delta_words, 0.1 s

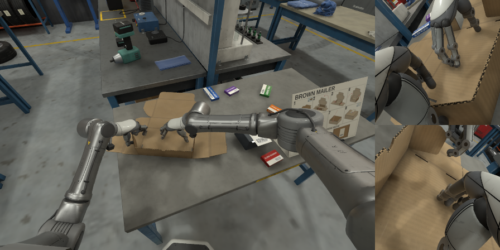R -65 682 498, -3 100 2, -97 -3 26, 104, tips 9 -11 132, 25 113 135, 6 114 135, -12 113 131. L -233 649 474, 13 98 12, -71 18 -68, 29, tips 14 -19 122, 16 -82 123, 7 -47 80, -11 -44 71. Base. Head 3 49. Camera 698, 0 76 65, 100 0 0

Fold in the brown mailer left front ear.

R right 2 down 13 near 1 tipnear 1t501506501i500500500m499506500r500500500 L right 31 up 2 away 3 tipaway 3 ccw 3 tipright 3 close 1t500499501i500500500m500500500r500500500 B500500500
